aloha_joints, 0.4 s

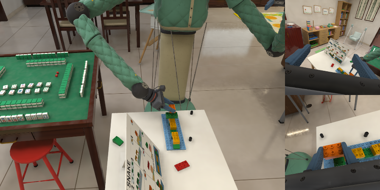R joints 81 40 -120 95 -23 29 -100, 715 -55 97, -10 81 -58, 99 12 0, 46. L joints 18 43 15 134 -106 63 -8, 658 346 602, 78 -61 -15, -63 -77 -11, 110. Torso joints 797. Camera 1581 -134 852, -78 -7 -62, -9 100 0
[0.313, 0.754, 0.256, 2.338, -1.842, 1.101, -0.140, 1.00, 1.420, 0.691, -2.099, 1.660, -0.405, 0.508, -1.739, 0.42, 0.797]

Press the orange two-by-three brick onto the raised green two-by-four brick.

[0.312, 0.754, 0.258, 2.339, -1.842, 1.101, -0.140, 1.00, 1.401, 0.689, -2.090, 1.645, -0.409, 0.515, -1.751, 0.33, 0.797]
